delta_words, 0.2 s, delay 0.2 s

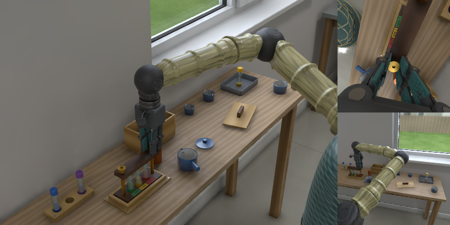R -63 864 1212, 0 100 0, -83 0 56, 22. Camera 1001, -1 52 85, 100 1 0

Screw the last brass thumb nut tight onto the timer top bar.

R right 0 cw 47 close 8
